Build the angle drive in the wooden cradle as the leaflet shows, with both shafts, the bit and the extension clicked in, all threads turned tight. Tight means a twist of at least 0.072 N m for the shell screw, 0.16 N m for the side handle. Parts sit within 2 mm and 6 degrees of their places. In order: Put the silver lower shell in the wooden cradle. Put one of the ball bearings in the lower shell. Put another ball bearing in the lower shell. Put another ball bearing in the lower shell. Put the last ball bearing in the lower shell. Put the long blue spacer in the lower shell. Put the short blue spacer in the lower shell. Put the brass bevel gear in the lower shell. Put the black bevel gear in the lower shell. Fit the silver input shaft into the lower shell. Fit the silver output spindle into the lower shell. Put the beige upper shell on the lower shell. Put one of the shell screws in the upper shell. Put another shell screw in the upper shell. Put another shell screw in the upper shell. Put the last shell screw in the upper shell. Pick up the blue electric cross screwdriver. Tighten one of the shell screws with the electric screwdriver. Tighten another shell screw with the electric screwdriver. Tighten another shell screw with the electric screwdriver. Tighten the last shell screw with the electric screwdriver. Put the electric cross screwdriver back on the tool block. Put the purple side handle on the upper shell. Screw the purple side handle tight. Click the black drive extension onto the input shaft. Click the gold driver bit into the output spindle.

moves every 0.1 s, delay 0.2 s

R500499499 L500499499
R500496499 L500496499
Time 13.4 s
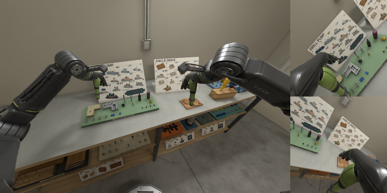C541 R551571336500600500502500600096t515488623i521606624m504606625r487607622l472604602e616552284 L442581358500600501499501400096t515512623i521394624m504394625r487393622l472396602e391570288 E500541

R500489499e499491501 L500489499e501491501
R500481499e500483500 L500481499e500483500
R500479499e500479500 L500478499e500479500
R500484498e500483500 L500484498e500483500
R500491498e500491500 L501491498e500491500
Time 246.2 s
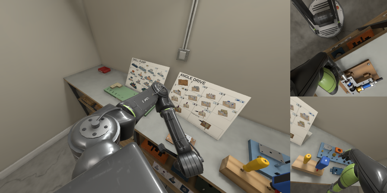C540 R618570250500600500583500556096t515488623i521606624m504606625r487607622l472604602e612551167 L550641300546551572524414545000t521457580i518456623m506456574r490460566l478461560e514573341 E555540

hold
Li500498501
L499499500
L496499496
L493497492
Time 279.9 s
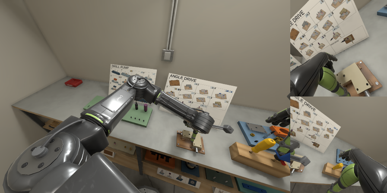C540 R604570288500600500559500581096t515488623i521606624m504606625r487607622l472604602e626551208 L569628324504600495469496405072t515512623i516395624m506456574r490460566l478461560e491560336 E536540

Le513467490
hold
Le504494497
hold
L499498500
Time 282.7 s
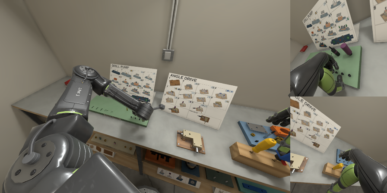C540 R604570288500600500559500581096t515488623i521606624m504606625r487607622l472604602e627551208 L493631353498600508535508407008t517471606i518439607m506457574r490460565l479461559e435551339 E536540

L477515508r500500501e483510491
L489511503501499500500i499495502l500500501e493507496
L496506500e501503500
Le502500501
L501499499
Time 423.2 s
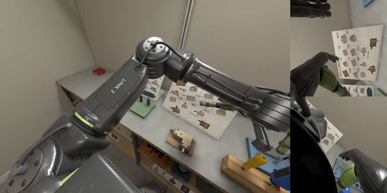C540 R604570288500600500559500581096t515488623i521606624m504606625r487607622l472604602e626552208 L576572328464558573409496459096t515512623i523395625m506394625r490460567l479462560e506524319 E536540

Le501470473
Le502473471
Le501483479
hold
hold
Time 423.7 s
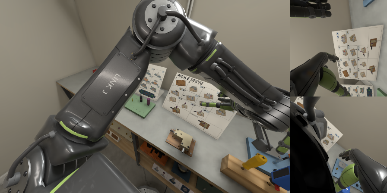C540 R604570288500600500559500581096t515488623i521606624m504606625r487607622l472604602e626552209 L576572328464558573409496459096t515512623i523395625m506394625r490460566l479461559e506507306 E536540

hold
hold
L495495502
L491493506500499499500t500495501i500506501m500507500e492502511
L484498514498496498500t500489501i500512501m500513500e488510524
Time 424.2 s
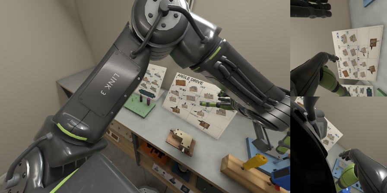C540 R604570288500600500559500581096t515488623i521606624m504606625r487607622l472604602e626551209 L575572328464558573409495459096t515512623i523395625m506394625r490460566l479461559e505505304 E536540

L477506523495492497500t500486501i501510500m500513500e485519535
L470513532492485495500t500487500i501506498m500513500e481522537
L465519537490480493500t500488500i500508499m500512500
L462522538489475491500t500488500i500512500m500512500e477522531
L461523539489471489500t500495500i500511500m500505500e474529533
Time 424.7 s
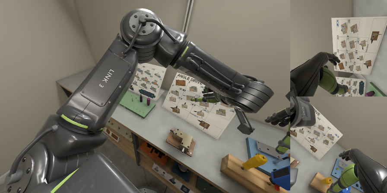C540 R604570288500600500559500581096t515488623i521606624m504606625r487607622l472604602e626551209 L565575339457567561417497445070t515495624i524409625m506411625r490460566l479461559e498511317 E536540

L461523539489470486500t500496500i500505500m501504500e472528530
L462523538491470485500t500501500i499500500m501500500
L463521536493470484500t500493500i500503500m500504500r500500499l500500499
L463522536494469483500t500498500i500502500m500501500r499500500l500500501
L462522535496469482500t500492499i500505499m500504499r500500499l500500499e467519515
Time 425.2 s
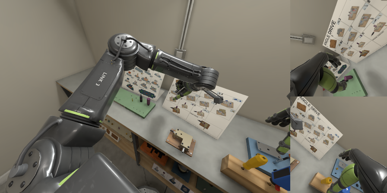C540 R604570288500600500559500581096t515488623i521606624m504606625r487607622l472604602e626551208 L545588358454586521456498410052t515487624i523420625m507420625r490460566l479461559e483523332 E536540

L461523535498470482500t500501500i500499500m500499500r500500501l500500501e467517512
L460524536501470482500i500499500e466518510
L458526537503471483500e466520508
L459527536504474485500e469521506
L462527533504477487500e474520504
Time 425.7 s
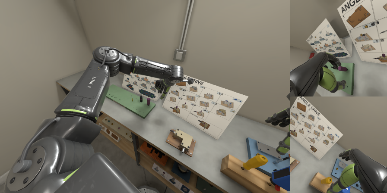C540 R604570288500600500559500581096t515488623i521606624m504606625r487607622l472604602e627552208 L526602377481598497511499401047t515484624i523422625m506421625r490460566l478461560e465533340 E536540

L469527527504484491500e482518503
L477525519503490495500e489516502
L487519511e496510501
L493513505
L498506500
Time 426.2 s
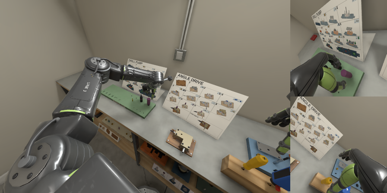C540 R604570288500600500559500581096t515488623i521606624m504606625r487607622l472604602e627551208 L511617392500600499541500409048t515484624i523422625m506421625r490460567l478461560e453543342 E536540

hold
L500499499
hold
L500500499
L499504499501500500500
L499509500
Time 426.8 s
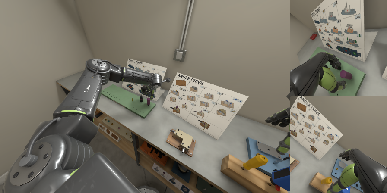C540 R604570288500600500559500581096t515488623i521606624m504606625r487607622l472604602e627552208 L510620393500600500541500409048t515484624i523422625m506421625r490460567l478461560e452545342 E536540

L499514500
L499515500501500501500
L499513499
L499510499
L499504499
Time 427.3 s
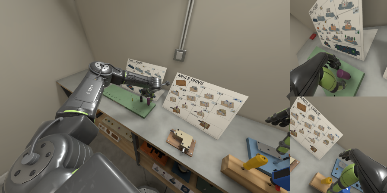C540 R604570288500600500559500581096t515488623i521606624m504606625r487607622l472604602e627552208 L509626393499600501541502409048t515484624i523422625m506421625r490460567l478461560e453548343 E536540

hold
hold
Lt500495500i500505500m500505500
hold
Lt500495500i500504500m500505500
Lt500496500i500504500m500505500
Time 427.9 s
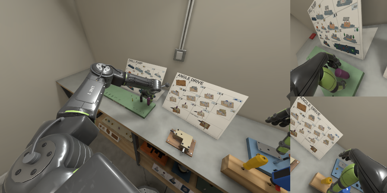C540 R604570288500600500559500581096t515488623i521606624m504606625r487607622l472604602e627552208 L509628393499600501541502409046t515484624i523423625m506422625r490460567l478461560e454549343 E536540

Lt500496500i500504500m500505500
Lt500496500i500504500m500505500
Lt500495500i500504500m500505500
Lt500495500i500504500m500505500
Lt500495500i500504500m500505500
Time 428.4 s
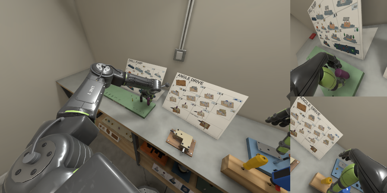C540 R604570288500600500559500581096t515488623i521606624m504606625r487607622l472604602e627552208 L509628393499600501541502409030t515476625i523431625m506431625r490460567l478461560e454549343 E536540

Lt500495500i500504500m500505500
Lt499500500i500504500m500499500
Lt500498499i500499500m500501499
Lt500491497i500502499m500504498r500500499l501500499
Lt501485496i499504499m500507498r500500497l501500497
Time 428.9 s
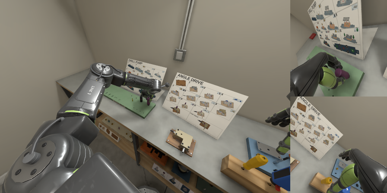C540 R604570288500600500559500581096t515488623i521606624m504606625r487607622l472604602e627552208 L509628393499600501541502409022t515473625i524436625m506436626r490460567l478461560e454549343 E536540

Li499506499m500507498
Lt501488497r500500497l501500497
Li499506498m499508497r500500497
Lr500500497l500500498
Lr500500497l500500498
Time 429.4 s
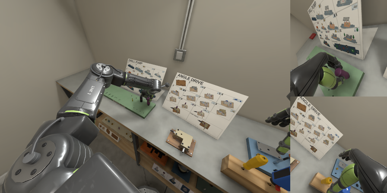C540 R604570288500600500559500581096t515488623i521606624m504606625r487607622l472604602e627552208 L509628393499600501541502409020t515471624i524436626m507436625r490460563l479461557e454549343 E536540

hold
Lm500507498r500499497l500499498
L500499499
L501499498
Lr500499498l500499498
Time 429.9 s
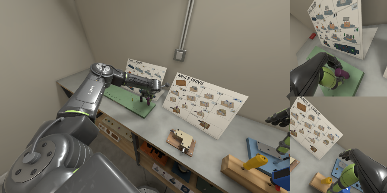C540 R604570288500600500559500581096t515488623i521606624m504606625r487607622l472604602e627552208 L509628393499600501541502409020t515471624i523436625m506436625r490460559l479460553e454549343 E536540

hold
hold
L500494499r499499499
L500488497
L504483492
L509481485
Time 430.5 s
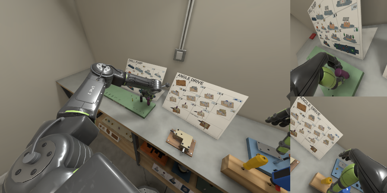C540 R604570288500600500559500581096t515488623i521606624m504606625r487607622l472604602e627552208 L510628393499600501541502409020t515471624i523436625m506436626r490458556l478459551e454549343 E536540

L517482475t501486496i499506498m500508497r500499500e509488499
L524485465t501484496i499507498e515488499
L529488458t500488497i499505499m500507497e521491499
L532490453499500500500e526495499
L533490451t501486496i499506498m500508497e530495498
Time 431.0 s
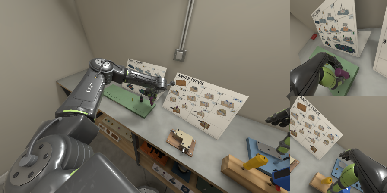C540 R604570288500600500559500581096t515488623i521606624m504606625r487607622l472604602e627552208 L517620383499600502541502409020t515471624i523436625m506436626r490457556l478459551e457544342 E536540

L533491451t501485496e532497497
L533492451t501484495i499507497m500509496e535498495
L532492451t501483495i499508498e539496492
L533491451t500488497i500505499m500507497e539496490
L533491451499500499500e539498488
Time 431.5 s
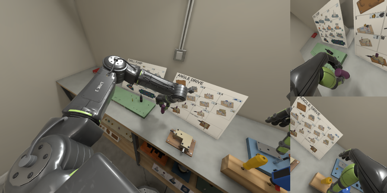C540 R604570288500600500559500581096t515488623i521606624m504606625r487607622l472604602e627552208 L534615358499600501541501409019t515471624i523436625m506436625r490457556l478459551e472542341 E536540

L531494452e539501486
L529495456t501487496e538502484
L524500463e535506484
L519505471e526506487
L511509482t501486496i499506498m499508497
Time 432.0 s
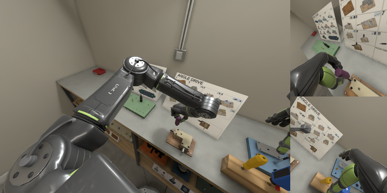C540 R604570288500600500559500581096t515488623i521606624m504606625r487607622l472604602e626551208 L552612330500600500541500409020t515471624i524436625m507436625r490457556l478459551e496541332 E536540

L504510491
L500506498
L499502500t501488497i499505499m500507497
hold
hold
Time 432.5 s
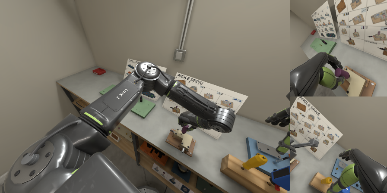C540 R604570288500600500559500581096t515488623i521606624m504606625r487607622l472604602e626551208 L557616324500600500541500409019t515471624i524437625m506436625r490457556l478459551e501544330 E536540

hold
hold
hold
L497499501
hold
hold
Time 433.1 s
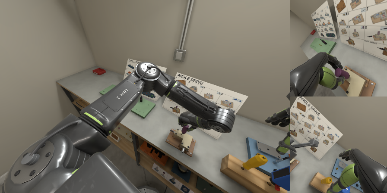C540 R604570288500600500559500581096t515488623i521606624m504606625r487607622l472604602e626552208 L557616324500600500541500409020t516471624i524437625m506436625r490457556l478459551e501544330 E536540

hold
L499500500501500500500
L499502500
L499504500501500501500
L499504500501500501500
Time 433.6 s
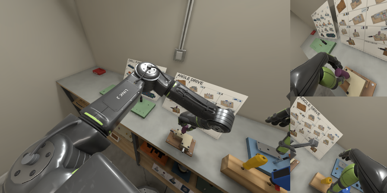C540 R604570288500600500559500581096t515488623i521606624m504606625r487607622l472604602e626552208 L557617324500600501541501409020t516471624i524437625m506436625r490457556l478459551e501544330 E536540

L499502500
hold
hold
L498501500
L497503500500500501500
L497503501
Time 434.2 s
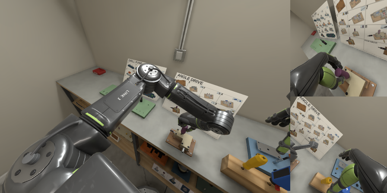C540 R604570288500600500559500581096t515488623i521606624m504606625r487607622l472604602e626552208 L557618324499600502541502409020t516471624i524437625m506436625r490457556l478459551e502545329 E536540

L497503501
L497503501
L496502500
hold
Lt500486496i499506498
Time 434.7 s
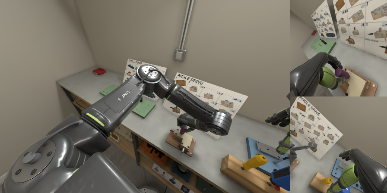C540 R604570288500600500559500581096t515488623i521606624m504606625r487607622l472604602e626551208 L556621325498600502541502409020t516471624i524437625m506437625r490457556l478459551e502547330 E536540

Lt500484496i498507498m500507498
Lt501482495m500508497
L498500500500503500500t501483495
L499499500500515500500t501484496
L500498500500529500500t500485496i499506498m500507498
L500498500500541499500t500488497i499505498m500506498e477485511
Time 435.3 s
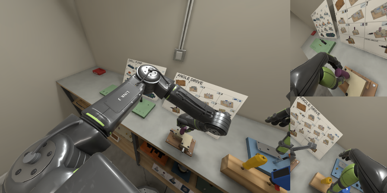C540 R604570288500600500559500581096t515488623i521606624m504606625r487607622l472604602e626551209 L556621325498600502539502408019t516472624i523437625m506437625r490457556l478459551e501547330 E536540

L500498500500548499500t500490498i500504499m500505499
L499498500500551499500m500505498
L499498500500551500500t500487497e457490515
L499499500500552500500t500486496i499505498m500506497e456489512
L499499500500552499500t500485496
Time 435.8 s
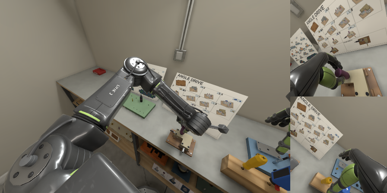C540 R604571288500600500559500581096t515488623i521606624m504606625r487607622l472604602e627552208 L556621324500600502458502409020t516472625i524437625m507437625r490457556l478459551e484540338 E536540

L499498500500551499500t500486496e462490506
L499498500499549499500
L500498500499534499500
L501498500500518499500
L500498500500510499500
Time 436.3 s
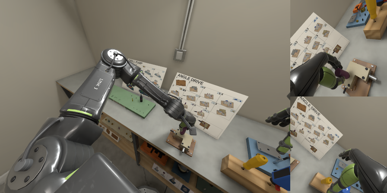C540 R604570288500600500559500581096t515488623i521606624m504606625r487607622l472604602e627552208 L556621324501600502404501472020t516471625i524437625m507437625r490457556l478459551e469535340 E536540

L500498500500508499500e506488495
L500498500500508500500
L500498500500508500500
L500498499499508500500
L500498499500508500500e515483490
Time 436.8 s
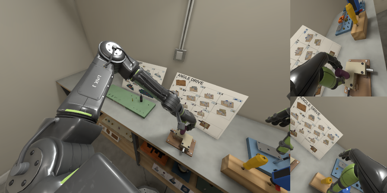C540 R604570288500600500559500581096t515488623i521606624m504606625r487607622l472604602e627551208 L556621324502600502400502496020t516472625i524437625m507437625r490457556l478459551e470528338 E536540

L499498499500509500500e512487492
L500498499500509500500e507495496
L501499499500508499500
L500498498500510499500
L499499499500516500500
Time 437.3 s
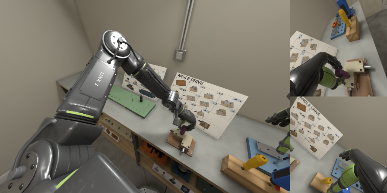C540 R604570288500600500559500581096t515488623i521606624m504606625r487607622l472604602e626551208 L556621324502600501401502512020t516472625i524437625m507437625r490457556l478459551e475522334 E536540

L499499500500523500500e474561519
L498498500500527500500
L498498500500531500500
L499498500500538500500
L499498500499544500500e525528498
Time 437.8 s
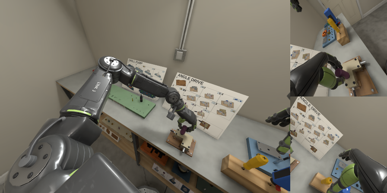C540 R604570288500600500559500581096t515488623i521606624m504606625r487607622l472604602e627551208 L556620324502600501410502543020t516472625i524437625m507437625r490457556l478459551e465545342 E536540

L499498500499550500500
L499498499500552499500e545513490
L499498499500553500500
L499498499500552500500
L498499499500552501500e554503478
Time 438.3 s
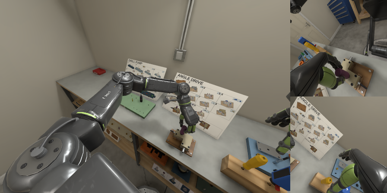C540 R604571288500600500559500581096t515488623i521606624m504606625r487607622l472604602e627552208 L556622324503600499469502595020t516471624i524436625m507436625r490457556l478459551e478559341 E536540

L499498499501552501500
L499498499501546501500
L498498499500538501500e530495480
L498498500501523501500t498487497
L498498500
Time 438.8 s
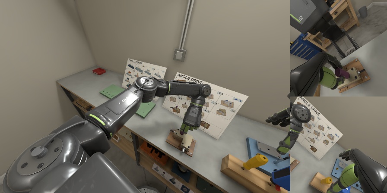C540 R604570288500600500559500581096t515488623i521606624m504606625r487607622l472604602e626551208 L556620324501600497557502582020t517471624i524436625m507436625r490457556l478459551e502559330 E536540

hold
hold
hold
L499496499
L498494499
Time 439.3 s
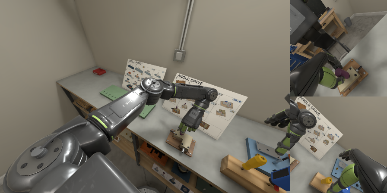C540 R604571288500600500559500581096t515488623i521606624m504606625r487607622l472604602e626552208 L556622324500600498572502570020t516471625i524436625m507436625r490457556l478459551e506559328 E536540

L498494499
hold
hold
L498498500
L498500500
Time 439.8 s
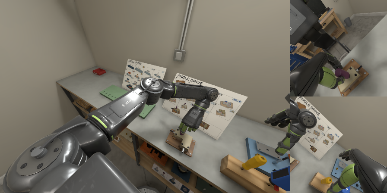C540 R604571288500600500559500581096t515488623i521606624m504606625r487607622l472604602e626552208 L556621324500600498572502570020t515471625i524436625m507436625r490457556l478459551e505558328 E536540

L498500500
L498499499
hold
hold
Lt500493498i500503499m500504498
